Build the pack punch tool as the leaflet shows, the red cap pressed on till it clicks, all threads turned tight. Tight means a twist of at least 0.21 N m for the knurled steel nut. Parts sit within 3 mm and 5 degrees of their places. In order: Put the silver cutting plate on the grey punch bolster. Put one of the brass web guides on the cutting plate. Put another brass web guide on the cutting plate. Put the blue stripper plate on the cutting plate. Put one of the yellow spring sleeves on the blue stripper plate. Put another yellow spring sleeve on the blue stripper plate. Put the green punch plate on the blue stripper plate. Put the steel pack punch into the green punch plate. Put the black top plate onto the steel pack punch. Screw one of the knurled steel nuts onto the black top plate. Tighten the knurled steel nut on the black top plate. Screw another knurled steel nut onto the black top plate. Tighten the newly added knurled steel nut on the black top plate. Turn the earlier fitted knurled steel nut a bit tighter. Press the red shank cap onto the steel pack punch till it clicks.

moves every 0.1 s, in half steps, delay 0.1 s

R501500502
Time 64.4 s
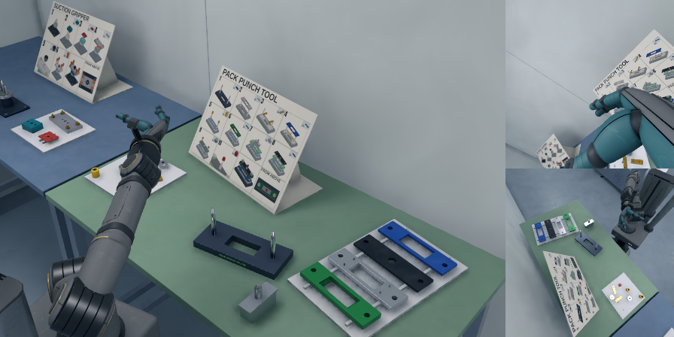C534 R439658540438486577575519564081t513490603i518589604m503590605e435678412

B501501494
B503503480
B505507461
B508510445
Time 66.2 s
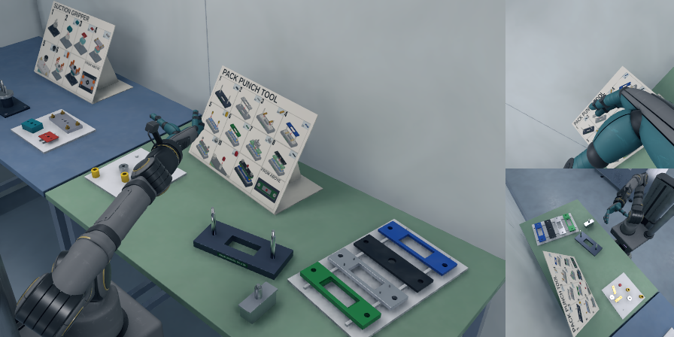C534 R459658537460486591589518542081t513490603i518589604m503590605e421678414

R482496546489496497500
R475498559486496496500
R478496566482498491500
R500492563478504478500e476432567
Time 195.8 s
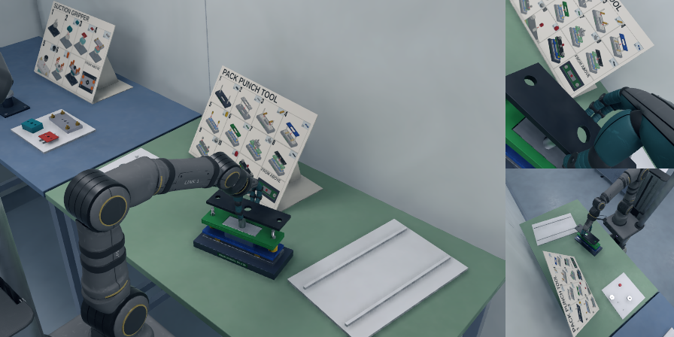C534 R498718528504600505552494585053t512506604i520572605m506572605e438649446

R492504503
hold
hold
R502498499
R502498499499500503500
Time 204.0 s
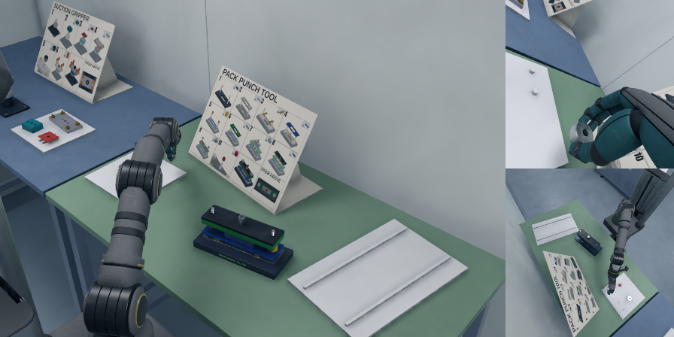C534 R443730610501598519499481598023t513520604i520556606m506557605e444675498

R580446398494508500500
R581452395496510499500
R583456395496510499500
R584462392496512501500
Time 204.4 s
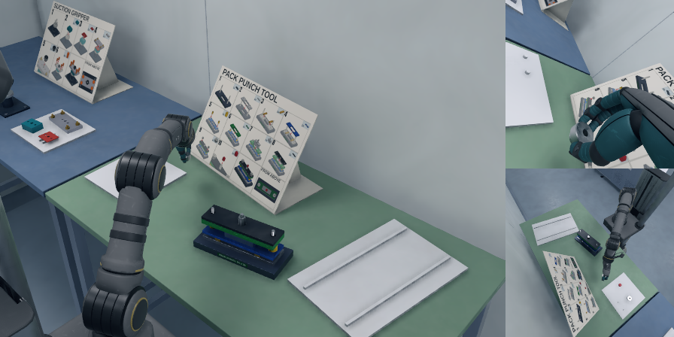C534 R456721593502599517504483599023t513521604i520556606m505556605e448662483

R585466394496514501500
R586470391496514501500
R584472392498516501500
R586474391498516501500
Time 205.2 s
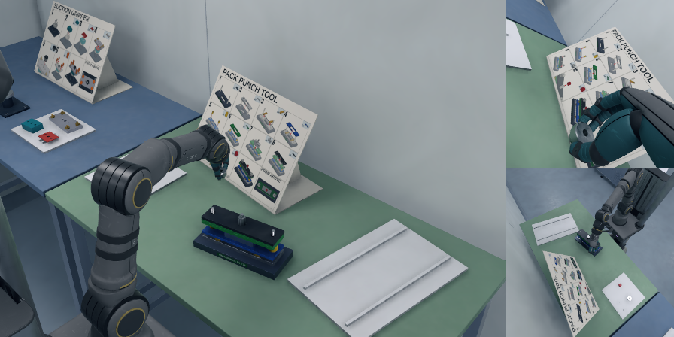C534 R484712558504599515521484597023t513521604i520556606m505556605e445650457

R587498389503520501500
R586506389504522499500
R586512389504522499500
R584522392504522499500
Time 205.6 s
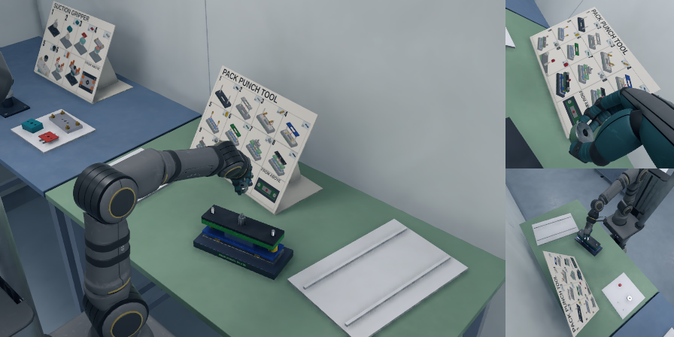C534 R498711540506598517531482593023t513521604i520556606m505556605e440649450

R582530397504522499500
R568544412502520499500
R551550432502516499500
R531540460
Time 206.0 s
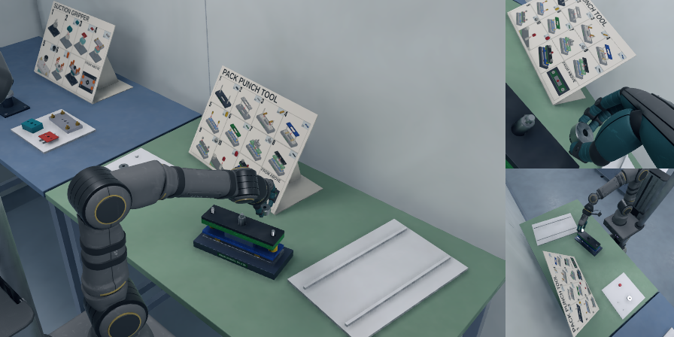C534 R511716523509598518542480588023t513521604i520556606m505556605e439649447

R516522480
hold
hold
hold
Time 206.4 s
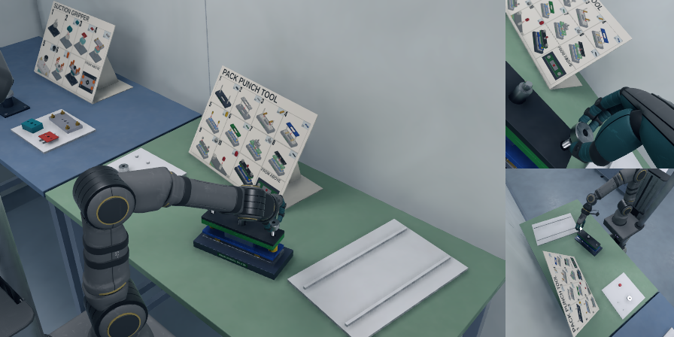C534 R515721518509598518546479586023t513521604i520556606m505556605e440649448

R501500502500502500500
R501502502
R499506503499502503500
R501508502
R501510502
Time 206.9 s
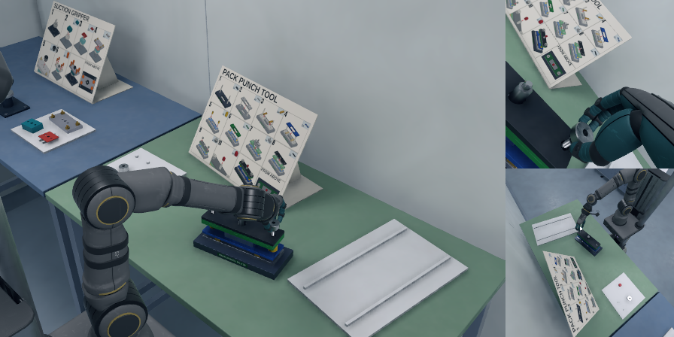C534 R515721518510598518547479586023t513521604i520556606m505556605e440649448

R503510501
R500512500
R500514500
R500516500
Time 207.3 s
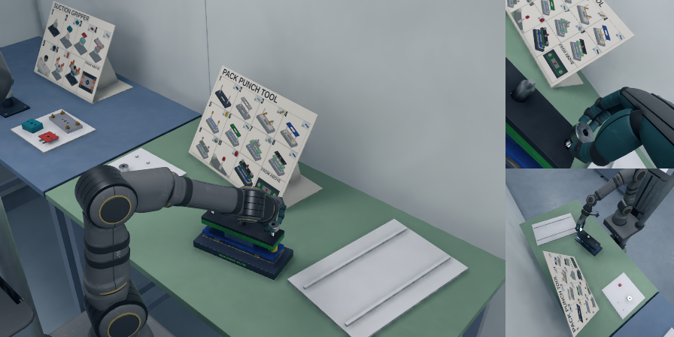C534 R515723518509598518547480586023t513521604i520556606m505556605e441649448

R502500499i498491497m501495498
hold
hold
hold
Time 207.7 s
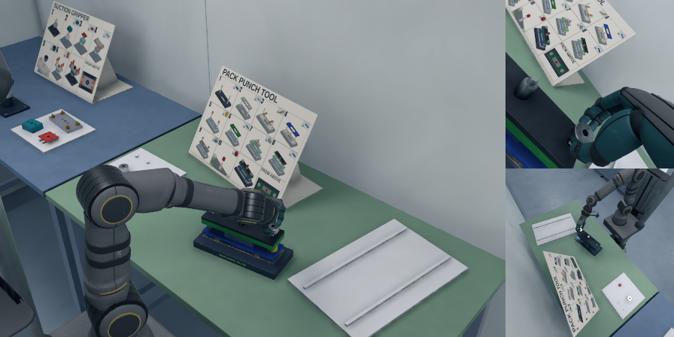C534 R515723518509598518547480586023t513520604i520556605m506556605e441649448

hold
hold
R500492500
R500486500
R500486500
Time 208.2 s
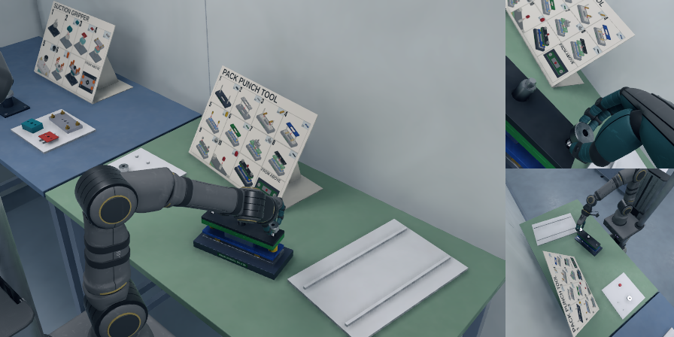C534 R515723518509598518547480586023t513520604i520556605m506556605e441649448

hold
R502496499
hold
hold
R503500501
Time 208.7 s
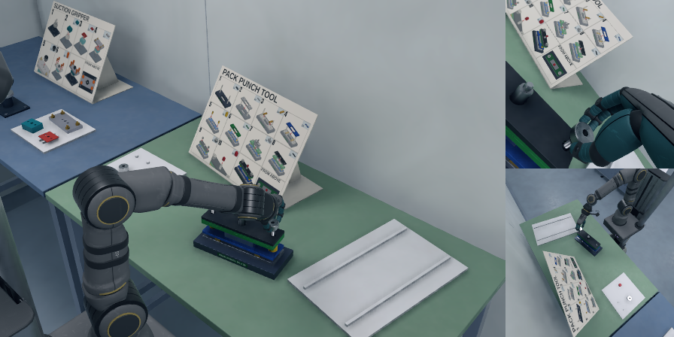C534 R515721518509598518547480586023t513520604i520556605m506556605e440649448

R504504501498498501500
R505508503496498501500
R504510501
R503510501
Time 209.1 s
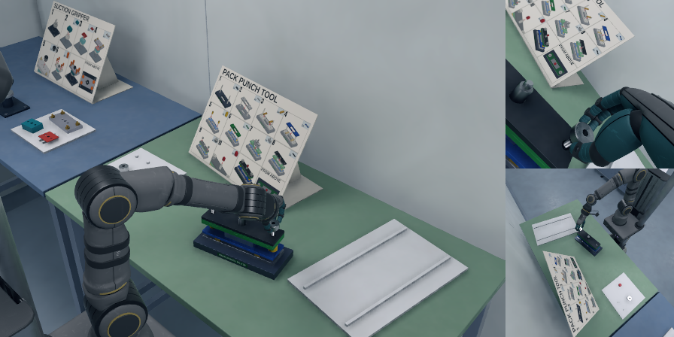C534 R515722518508598517546482587023t513520604i520556605m506556605e441649448

R500510500
R500512500
R500516500
R500518500
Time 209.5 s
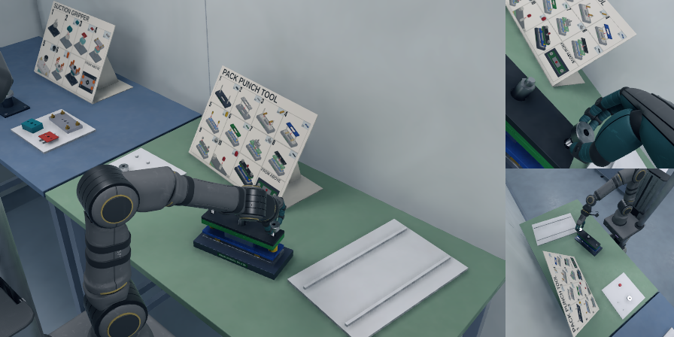C534 R515723518508598516546482587023t512520604i520556605m506556605e442649449

R500498500
Rt503512497
hold
hold
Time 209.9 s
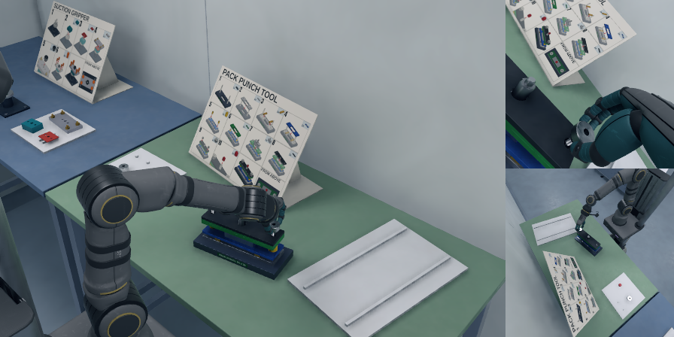C534 R515723518508598516546482587023t513521604i520556605m506557605e442649449

hold
hold
hold
R503502501
hold
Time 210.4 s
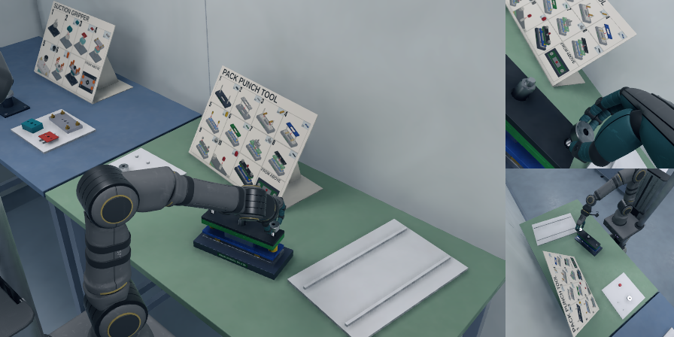C534 R515723518508598516546482587023t514521604i520556605m506557605e442649449

R502504499
hold
hold
R501502502
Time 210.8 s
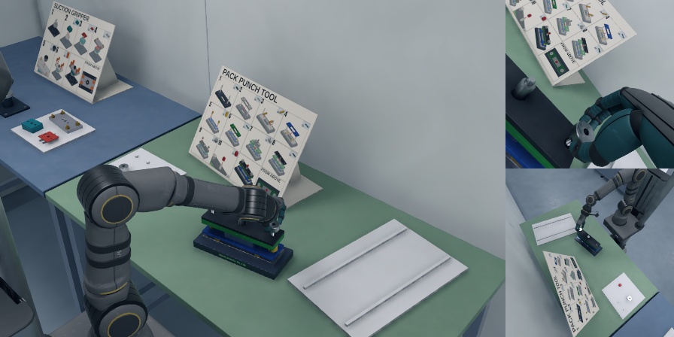C534 R515723518508598516546482587023t514521604i520556605m506556605e442649449

R503498501t500513497i499491498m499495499
hold
R502498499
R501498497
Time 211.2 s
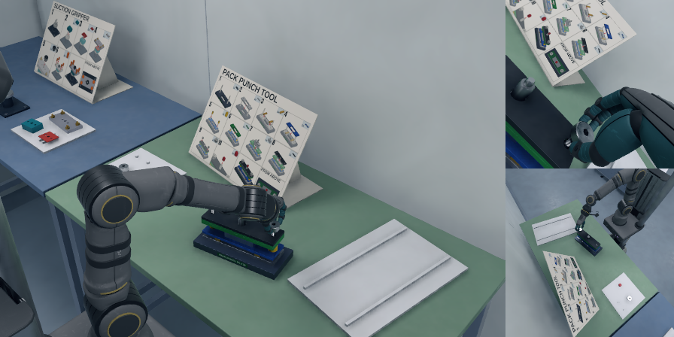C534 R515723518508598516546482587023t513521604i520556605m505556605e442649449

R499498498
R499500498
R500504500
hold
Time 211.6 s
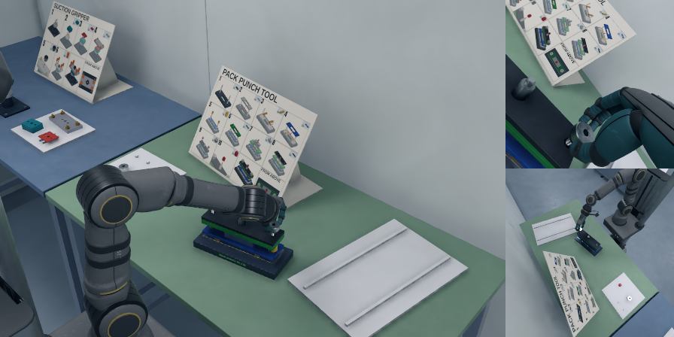C534 R515723518508598516546482587023t513520604i520556605m505556605e441649448

R503506501
R502504499
R500506500
hold
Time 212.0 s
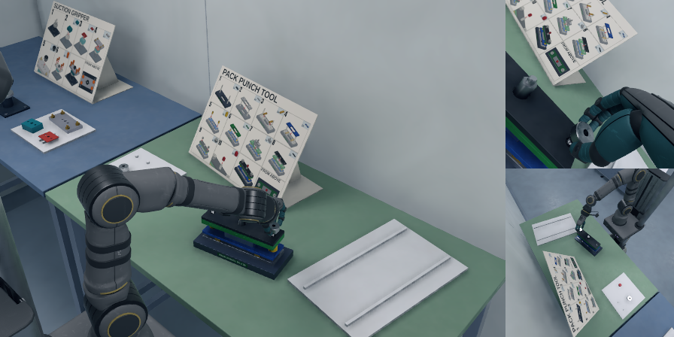C534 R515724518508598516546482587023t513520604i520556605m505556605e442649449

R500506500
hold
R502506499
R502506499
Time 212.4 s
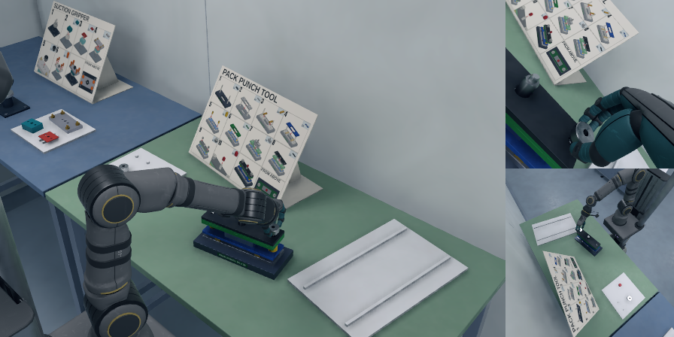C534 R515725518508598516546482587023t513520604i520556605m505556605e442649449

R502506499
R502506499
hold
R502506499
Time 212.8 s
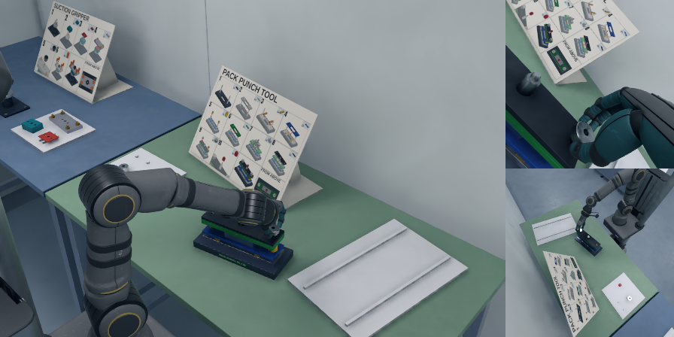C534 R515725518508598516546482587023t513520604i521556606m505556605e442649449

hold
R502508499
R502506499
hold
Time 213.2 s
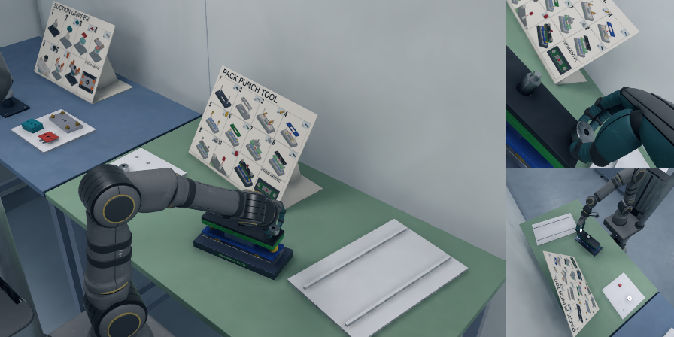C534 R515726518508598516546482587023t513521604i521556606m505556605e443649449

R500504500
hold
R503500501
hold
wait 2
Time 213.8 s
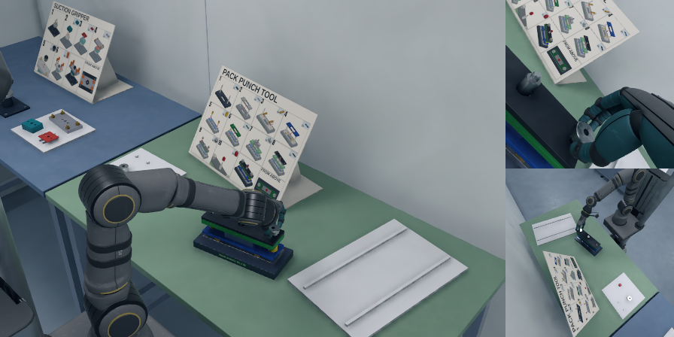C534 R515725518508598516546482587023t513521604i521556606m505556605e442649449

hold
R502502499t501509498i499494499m501497499
R502504499t500502500i500499500m500499500
R503502503491500505500t500499500i500501500m500501500
R504500505482500510500t500498500i500501500m499501500
R504498507475500513500t500498500i500502500m500502500
R506496506475500513500t500498500i500503500m500503500
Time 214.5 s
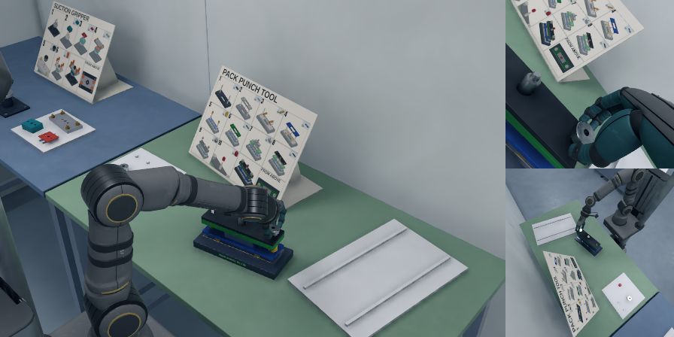C534 R515726518505599511547488588027t513518604i521557606m505558605e443649450

R526496508482500508500t500497500m500503500
R539498510489500506500
R520500516
R484500522
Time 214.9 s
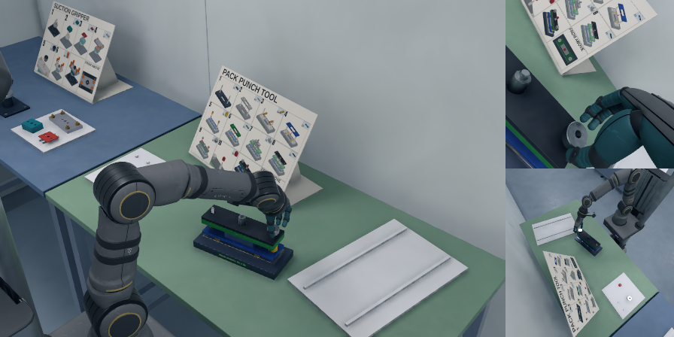C534 R519725519500600500547500588036t513512605i521560606m505561605e448650453

R453500524t500504500
R445500518t503506500
R452500495t506509500
R472500467t504508499
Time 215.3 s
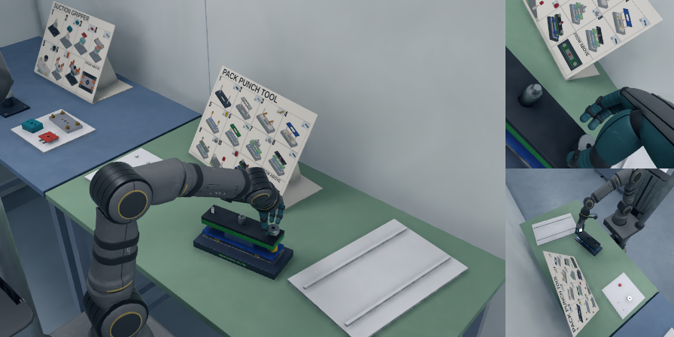C534 R512725522500600500547500588035t512513605i521560606m505561605e447650453

R506500454t501503500i499502500m500501500
R537500458t499500500
R557500468
R560500478
